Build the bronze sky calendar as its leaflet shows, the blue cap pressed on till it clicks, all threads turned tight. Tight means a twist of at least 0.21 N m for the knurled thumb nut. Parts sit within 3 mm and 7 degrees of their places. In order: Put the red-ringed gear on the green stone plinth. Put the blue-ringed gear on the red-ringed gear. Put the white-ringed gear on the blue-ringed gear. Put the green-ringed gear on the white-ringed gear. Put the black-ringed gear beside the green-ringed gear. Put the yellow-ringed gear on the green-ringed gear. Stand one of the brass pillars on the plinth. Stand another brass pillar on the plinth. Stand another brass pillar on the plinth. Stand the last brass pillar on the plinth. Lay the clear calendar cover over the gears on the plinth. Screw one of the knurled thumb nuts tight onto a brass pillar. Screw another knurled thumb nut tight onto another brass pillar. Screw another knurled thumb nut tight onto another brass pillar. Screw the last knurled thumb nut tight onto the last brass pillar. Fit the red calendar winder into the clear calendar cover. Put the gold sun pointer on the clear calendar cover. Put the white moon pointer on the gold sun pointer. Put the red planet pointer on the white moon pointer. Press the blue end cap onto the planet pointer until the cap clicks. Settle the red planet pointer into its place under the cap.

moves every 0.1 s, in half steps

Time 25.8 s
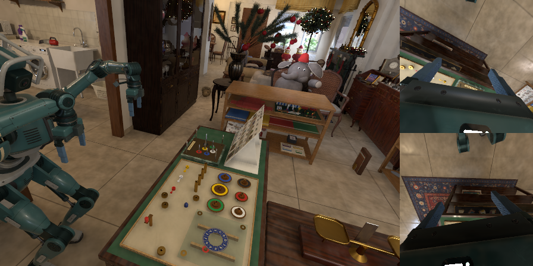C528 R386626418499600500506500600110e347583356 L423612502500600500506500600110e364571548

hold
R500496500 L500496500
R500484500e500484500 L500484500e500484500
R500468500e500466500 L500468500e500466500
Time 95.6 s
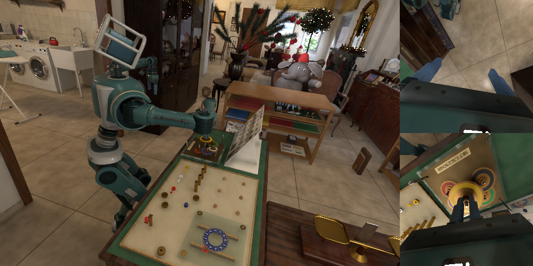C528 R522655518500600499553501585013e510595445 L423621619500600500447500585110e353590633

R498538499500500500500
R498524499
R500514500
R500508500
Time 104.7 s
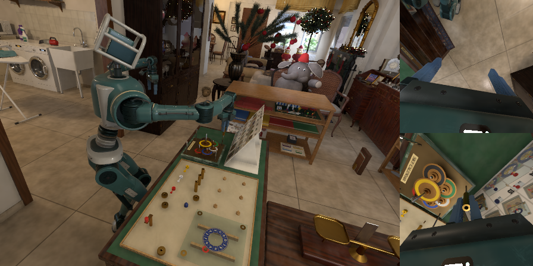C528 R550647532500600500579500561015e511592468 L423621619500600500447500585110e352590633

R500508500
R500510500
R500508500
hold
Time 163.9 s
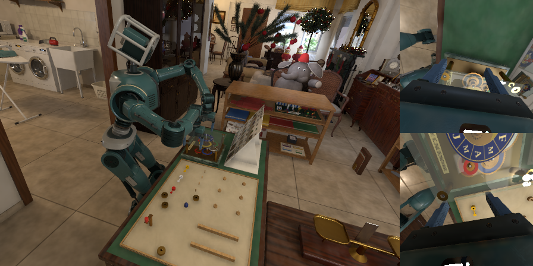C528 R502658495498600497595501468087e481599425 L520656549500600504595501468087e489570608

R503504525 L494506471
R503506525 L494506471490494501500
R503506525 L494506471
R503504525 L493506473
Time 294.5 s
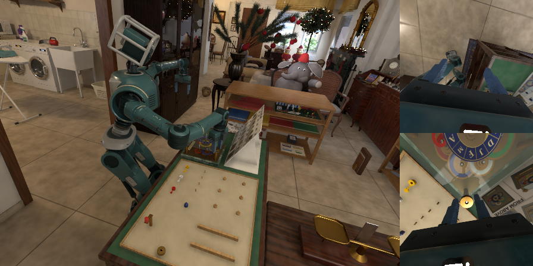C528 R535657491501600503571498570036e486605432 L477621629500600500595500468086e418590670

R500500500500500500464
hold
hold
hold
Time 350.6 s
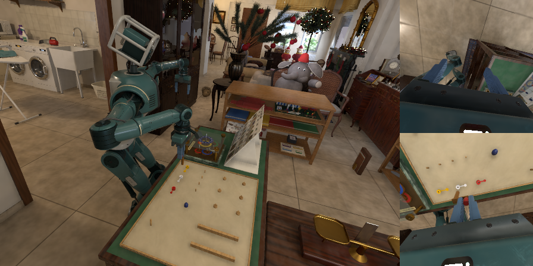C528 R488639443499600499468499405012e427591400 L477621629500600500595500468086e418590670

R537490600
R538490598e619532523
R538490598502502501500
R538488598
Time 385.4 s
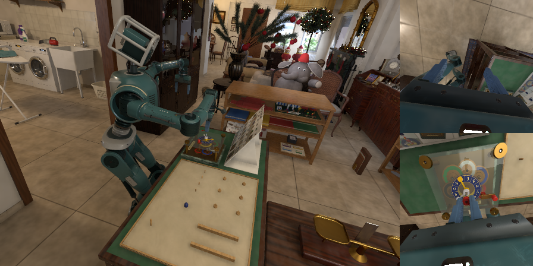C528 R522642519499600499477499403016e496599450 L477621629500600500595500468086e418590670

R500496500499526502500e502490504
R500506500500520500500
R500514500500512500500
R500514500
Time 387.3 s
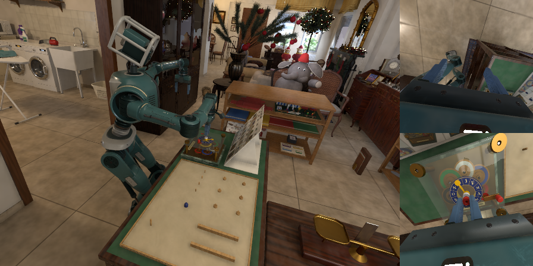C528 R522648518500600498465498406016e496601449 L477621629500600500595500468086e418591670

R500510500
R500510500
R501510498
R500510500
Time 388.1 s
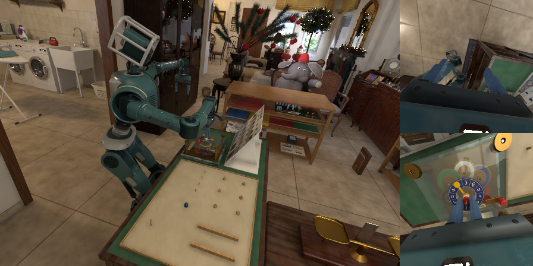C528 R522652518500600498465498406016e496603449 L477621629500600500595500468086e418590670

R500502500500500500522
hold
R500502500
hold
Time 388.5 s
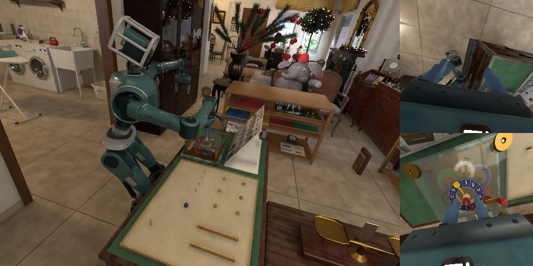C528 R522652518500600498465498406038e496603449 L477621629500600500595500468086e418591670

hold
hold
R500496500
R500488500
R499476497
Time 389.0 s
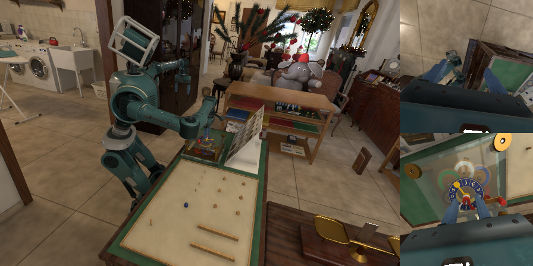C528 R522651518500600498465499406038e496603449 L477621629500600500595500468086e418591670

R497458486
R492450467
R486468435
R479492408
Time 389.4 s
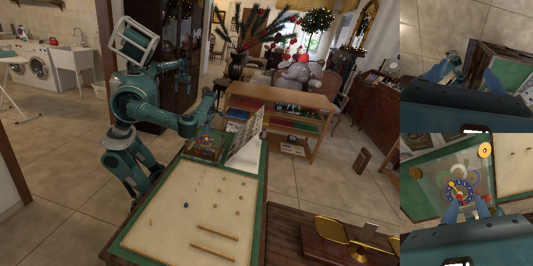C528 R520643510500600498465499407038e493599442 L477622629500600500595500468086e418591670

R478506398
R478514398500502500500
R479520400
R477520399
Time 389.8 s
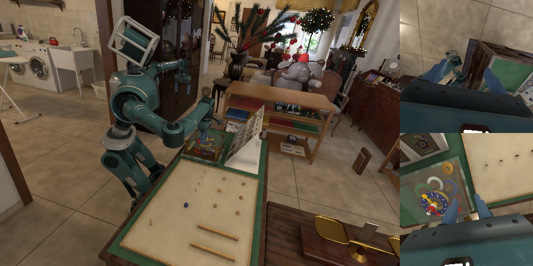C528 R516645488500600499464499407038e479600423 L477621629500600500595500468086e418591670

R478520398
R478520398500502500500
R477520399e415488448
R477520399e413482454
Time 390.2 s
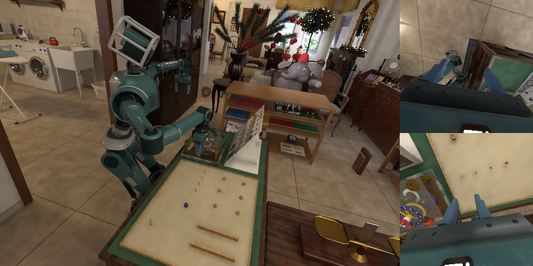C528 R511650465500600499463500407038e461599409 L477621629500600500595500468086e418590670

R480518399500502500500
R479518400
R477520399
R477520399499502502500
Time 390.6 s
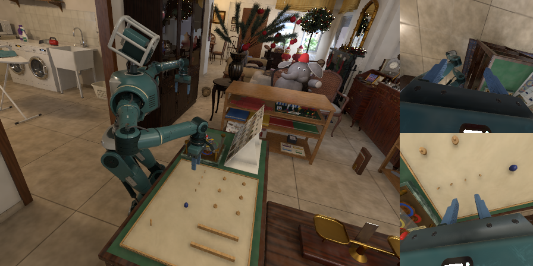C528 R506654443500600500462500407038e442596402 L477621629500600500595500468086e418590670

R480518399
R479520400
R479524400
R478528405500502500500
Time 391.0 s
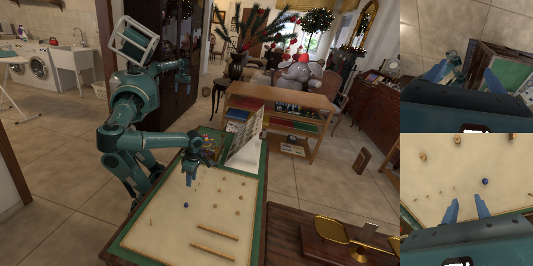C528 R501659420499600500461500408038e430593400 L477621629500600500595500468086e418590670

R484534422
R489538442
R494532471
R498522492
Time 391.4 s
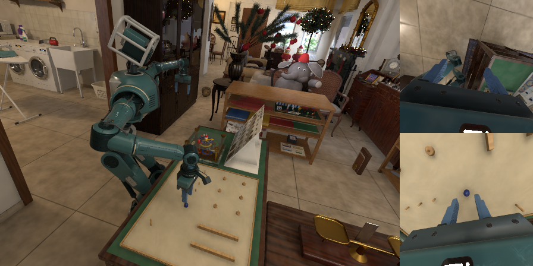C528 R498666407499600500461500408038e426592400 L477621629500600500595500468086e418590670

R500512500
R500508500
hold
hold
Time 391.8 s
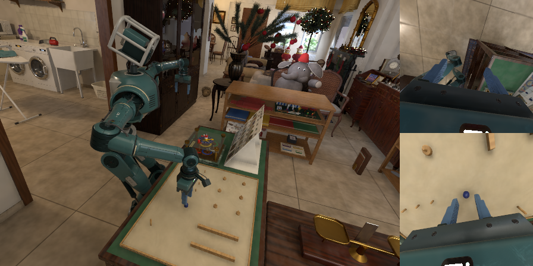C528 R498668407499600500461500408038e427592400 L477621629500600500595500468086e418590670

hold
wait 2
R499508502
R499518502
R499530502501498498500
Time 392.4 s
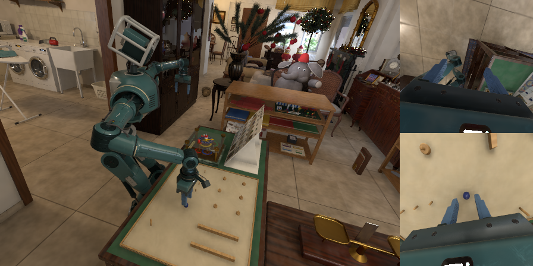C528 R498670407499600500461500408038e427593400 L477621629500600500595500468086e418590670

R499538502
R499534502
R500522500
R500510500
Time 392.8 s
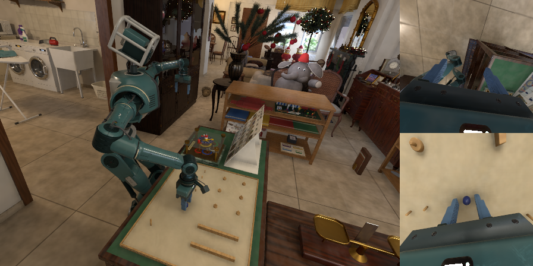C528 R498677408500600500461500408038e429593400 L477621629500600500595500468086e418590670

hold
hold
R500500500500500500462
hold
hold
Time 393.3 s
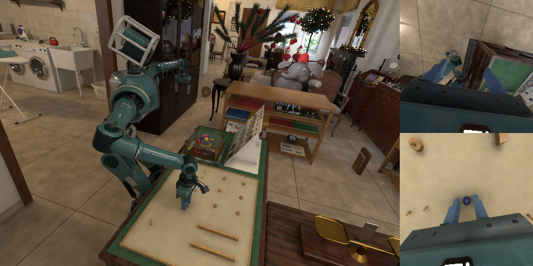C528 R498677408500600500461500408026e429594400 L477621629500600500595500468086e418590670

hold
hold
hold
R500498500
R500488500
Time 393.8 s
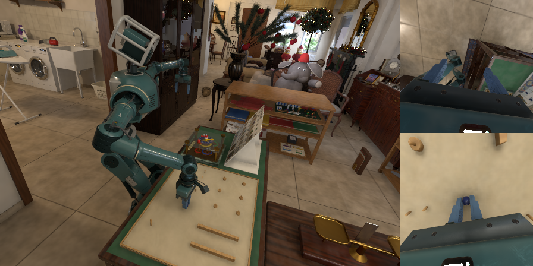C528 R498677408500600500461500408017e429594400 L477621629500600500595500468086e418590670

R501476503
R503462518
R508452537
R514450562
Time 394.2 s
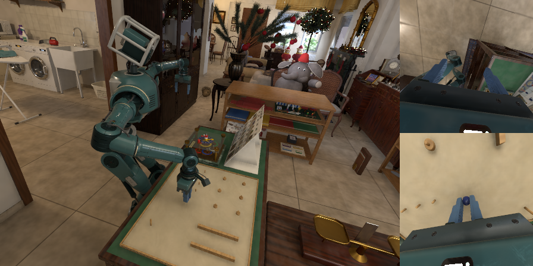C528 R499669412500600500461500408017e428593400 L477621629500600500595500468086e418590670

R517456583
R520464594
R522470598
R522472598
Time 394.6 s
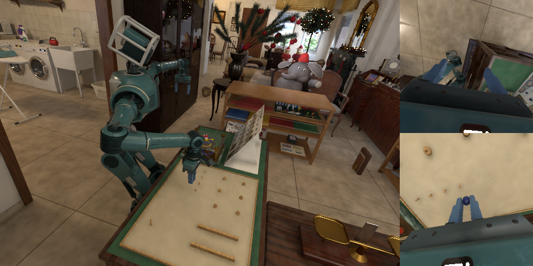C528 R503661432500600500461500408017e435595401 L477621629500600500595500468086e418590670

R521474600e566512510
R521474600
R522472598
R521474600
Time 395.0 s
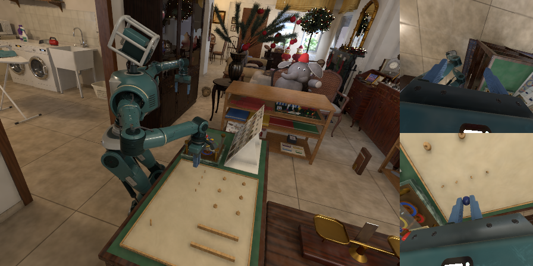C528 R508655454500600500461500408017e451598405 L477621629500600500595500468086e418590670

R522474598
R521474600
R523474601
R521474600e585496561
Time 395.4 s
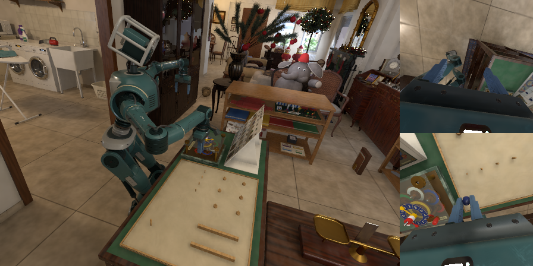C528 R513649476500600500461500408017e469601415 L477621629500600500595500468086e418590670

R522474598499502502500
R522472598
R521474600502500501500
R522476598
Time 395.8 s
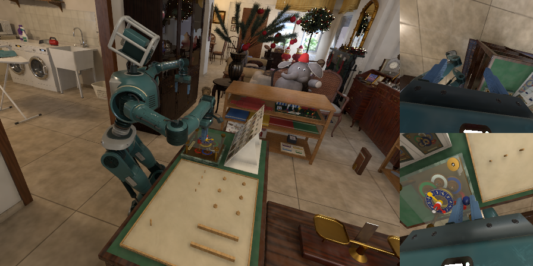C528 R517643498499600499461499408017e486599431 L477621629500600500595500468086e418590670

R522480598
R519494589
R516508570
R509516538
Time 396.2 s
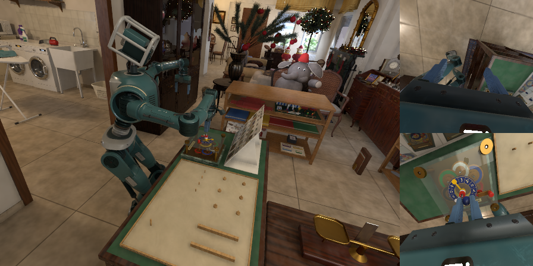C528 R521641517499600499461499408017e496598448 L477621629500600500595500468086e418590670

R503518511
R500512500
R500506500
R500504500
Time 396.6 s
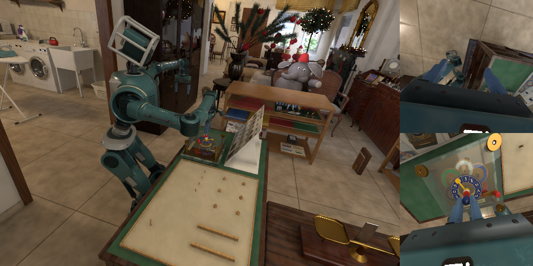C528 R522644519500600500461499408017e496599449 L477621629500600500595500468086e418590670

hold
hold
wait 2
R500502500
R501506498
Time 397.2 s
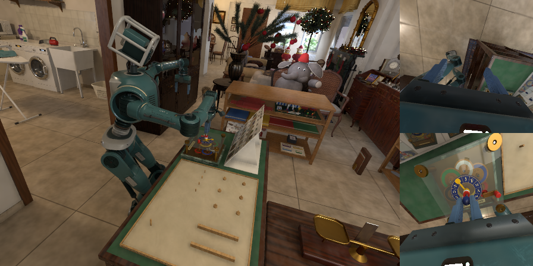C528 R522644519500600500461499408017e496600449 L477621629500600500595500468086e418590670

R501510498500498500500
R501510498
R500510500
R500510500
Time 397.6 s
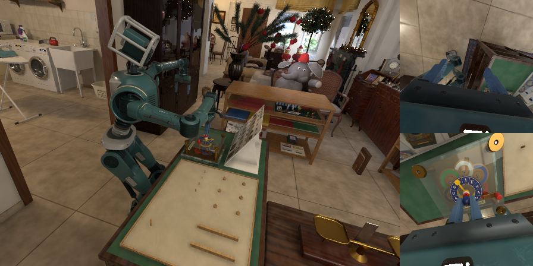C528 R522647518499600499462499408017e496601449 L477621629500600500595500468086e418590670

R500510500
R500508500
R500506500
R500504500
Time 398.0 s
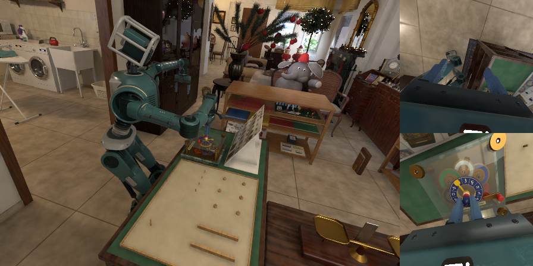C528 R522648518499600500462499408017e496602449 L477621629500600500595500468086e418590670

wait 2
R500502500
R500506500
R500508500
R500512500
R500514500500500500500
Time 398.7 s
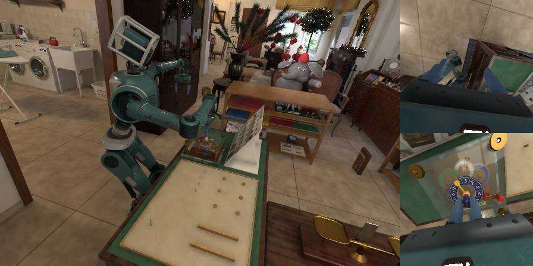C528 R522649519500600500462500408017e496602449 L477621629500600500595500468086e418590670

R501516498
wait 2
R501510498
R501506498
R501500498
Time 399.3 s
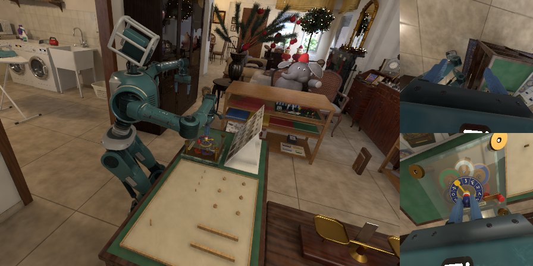C528 R522649519500600500462500408017e496602448 L477622629500600500595500468086e418590670

R501496498
hold
hold
R500500500500500500500
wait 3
R500500500500500500523
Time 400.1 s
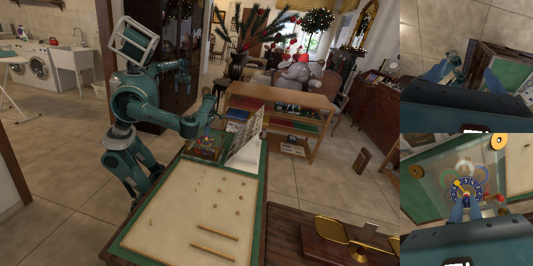C528 R522649519500600500462500408017e496602448 L477621629500600500595500468086e418590670

hold
hold
hold
hold
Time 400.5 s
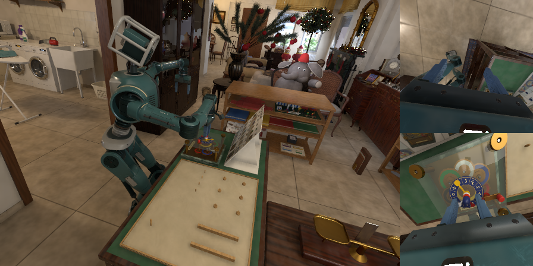C528 R522649519500600500462500408040e496602448 L477621629500600500595500468086e418590670

hold
R500496500
R500484500
R499468497498500499500
R499448497
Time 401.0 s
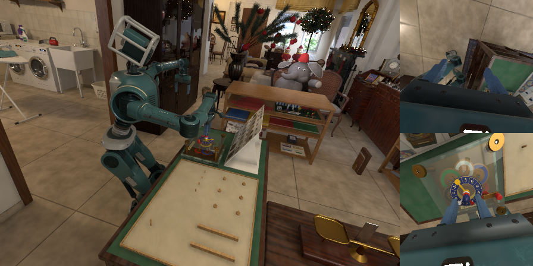C528 R522645518500600500462500408040e496600448 L477621629500600500595500468086e418590670

R494430499e503456499
R483416494e497434493
R466412486e489422484
R446424477e480434471
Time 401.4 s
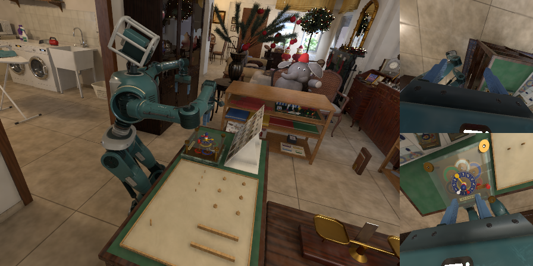C528 R518628517501600500462500408040e495587447 L477621629500600500595500468086e418590670

R433444471e472442464
R432466473e472460464
R444484477e478480470
R463496484
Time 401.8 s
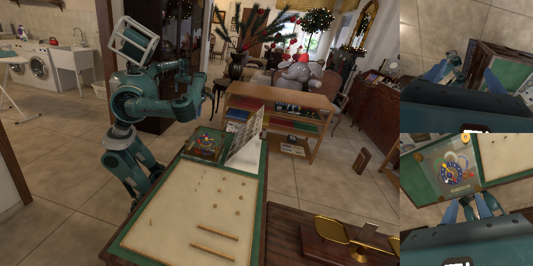C528 R504619511501600500462500408040e489578439 L477621629500600500595500468086e418590670

R479500492499500502500
R490500497
R496500500
hold
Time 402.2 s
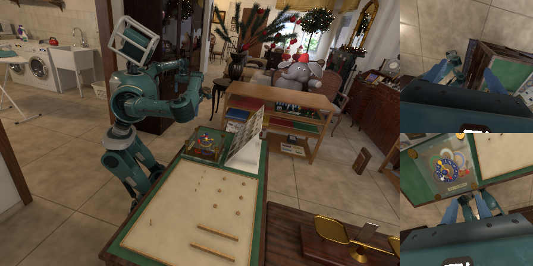C528 R501619510500600499461499408040e489578437 L477621629500600500595500468086e418590670

hold
hold
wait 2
R507508504500498500484
R514518508500494500500
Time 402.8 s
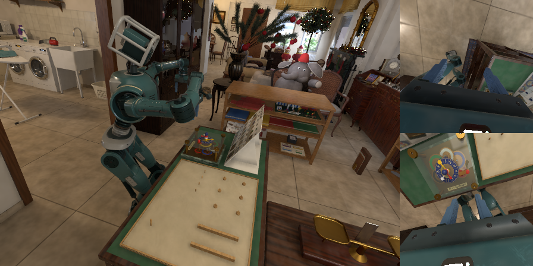C528 R501619510500600499462499407037e489578438 L477621629500600500595500468086e418590670

R527532514500484500500
R536544522502474501500
R539550524502468501500
R538550523500464500500
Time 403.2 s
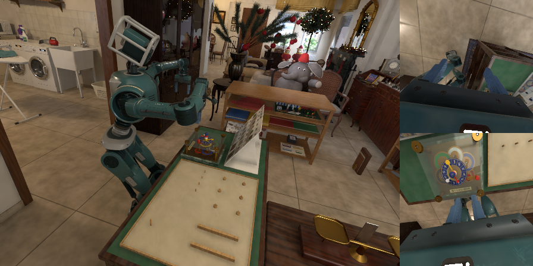C528 R508628514499600500479500402024e492584442 L477621629500600500595500468086e418590670

R534550521500466500500
R531552519500470500500
R520542512501480498500
R509526505501490498500
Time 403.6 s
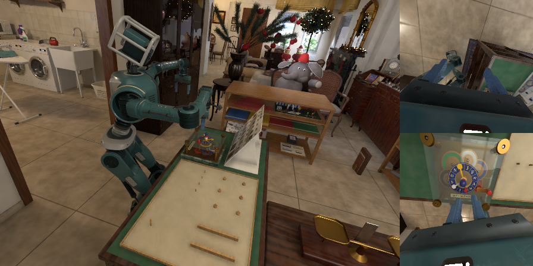C528 R515639518499600499501499400024e495589446 L477621629500600500595500468086e418590670

R502512501
R500506500
R500504500
hold
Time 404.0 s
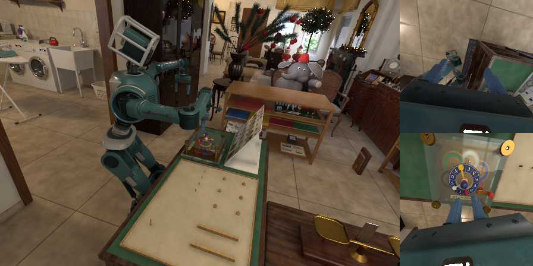C528 R515641518499600500503500400024e495590446 L477621629500600500595500468086e418590670

hold
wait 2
R501502498
R501506498
R501510498501498498500
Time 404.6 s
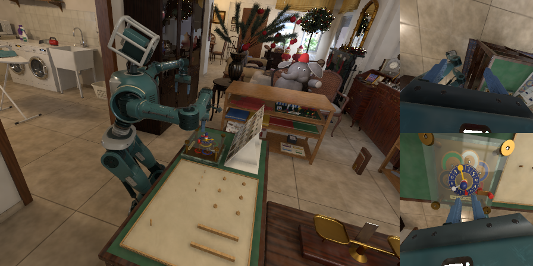C528 R515642518500600500503500400024e495591446 L477621629500600500595500468086e418590670

R500512500
R500512500
R500510500
R500510500
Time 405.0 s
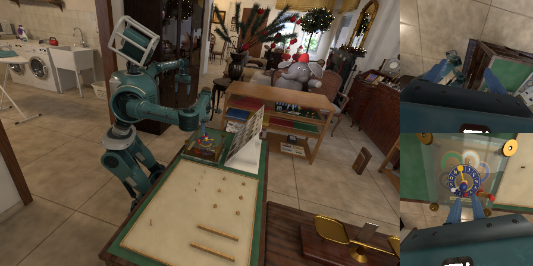C528 R515644518500600500503500400024e495592445 L477621629500600500595500468086e418590670

R500512500
R500512500
R500510500
R500510500
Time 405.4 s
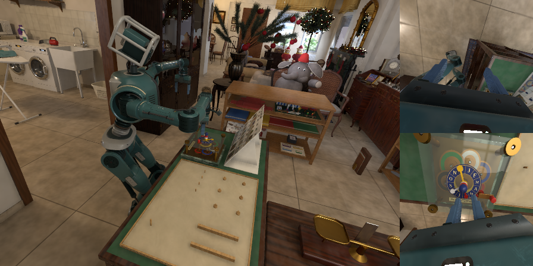C528 R515647518500600500503500400024e495593445 L477621629500600500595500468086e418590670

R500512500
R500512500
R500510500
R500510500
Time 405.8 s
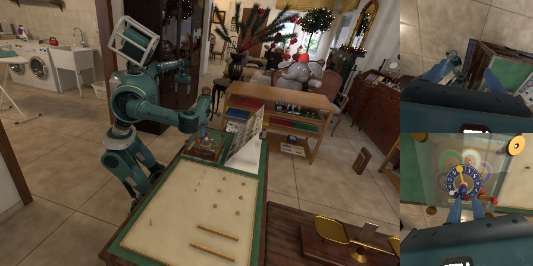C528 R515649518500600500503500400024e495594445 L477621629500600500595500468086e418590670

R500510500
R500512500
R500510500
R500508500
